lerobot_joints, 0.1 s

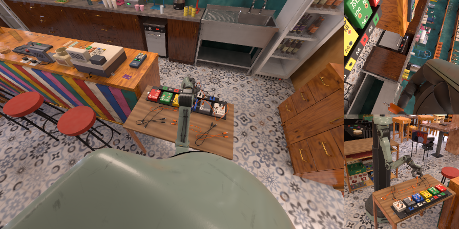R joints -32 13 120 -10 -63 -68, 651 275 273, 88 -26 -40, 28 96 0, 1, tips 20 38 129, 26 62 132, 8 54 76, -13 52 67. Torso joints 669. Base. Head 38 57. Camera 86 43 817, 44 34 -84, 61 -79 0
{"j1.pos": -32.0, "j2.pos": 13.2, "j3.pos": 120.3, "j4.pos": -9.6, "j5.pos": -63.0, "j6.pos": -67.9, "grip.pos": 1, "thumb_x.pos": 19.5, "thumb_y.pos": 38.0, "thumb_z.pos": 129.0, "index_x.pos": 25.8, "index_y.pos": 62.3, "index_z.pos": 131.7, "middle_x.pos": 8.3, "middle_y.pos": 53.6, "middle_z.pos": 76.1, "ring_x.pos": -13.3, "ring_y.pos": 52.2, "ring_z.pos": 66.9, "t1.pos": 669.3, "forward.pos": 0.0, "left.pos": 0.0, "turn_left.pos": 0.0, "pan.pos": 37.5, "tilt.pos": 56.6}

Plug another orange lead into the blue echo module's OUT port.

{"j1.pos": -29.4, "j2.pos": 9.4, "j3.pos": 117.3, "j4.pos": -4.3, "j5.pos": -54.6, "j6.pos": -72.4, "grip.pos": 0, "thumb_x.pos": 21.2, "thumb_y.pos": 46.0, "thumb_z.pos": 125.1, "index_x.pos": 27.3, "index_y.pos": 52.4, "index_z.pos": 124.8, "middle_x.pos": 8.3, "middle_y.pos": 52.8, "middle_z.pos": 76.7, "ring_x.pos": -13.3, "ring_y.pos": 52.3, "ring_z.pos": 66.9, "t1.pos": 669.3, "forward.pos": 0.0, "left.pos": 0.0, "turn_left.pos": 0.0, "pan.pos": 37.4, "tilt.pos": 56.6}
